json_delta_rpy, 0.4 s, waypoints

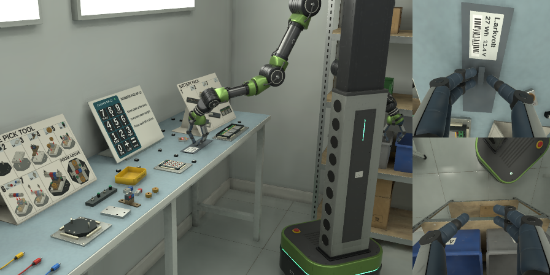R 30 -381 816, 0 0 -100, 67 74 0, 43, tips 0 -30 145, 12 29 147, -12 29 147. L 101 773 910, 0 0 -100, 71 71 0, 18, tips 0 18 146, 12 -17 146, -12 -17 147. Base. Camera -1946 1471 1632, 89 -33 -31, -34 -94 0

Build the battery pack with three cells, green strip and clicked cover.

{"right": {"position": {"x": 0.1, "y": -0.1, "z": 0.0}, "rotation": {"roll": 0.1, "pitch": 0.0, "yaw": 0.0}, "thumb": {"thumb_x": 0.0, "thumb_y": -0.1, "thumb_z": 0.0}, "index": {"index_x": 0.0, "index_y": -0.3, "index_z": -0.5}, "middle": {"middle_x": 0.0, "middle_y": -0.3, "middle_z": -0.5}}, "left": {"position": {"x": -0.4, "y": 0.5, "z": -2.8}, "rotation": {"roll": 0.1, "pitch": 0.0, "yaw": 0.0}, "grip": 0.07, "thumb": {"thumb_x": 0.0, "thumb_y": -5.5, "thumb_z": -1.0}, "index": {"index_x": 0.0, "index_y": 4.0, "index_z": 0.0}, "middle": {"middle_x": 0.0, "middle_y": 4.5, "middle_z": 0.0}}, "base": {"forward": 0.0, "left": -0.1, "turn_left": 0.0}}
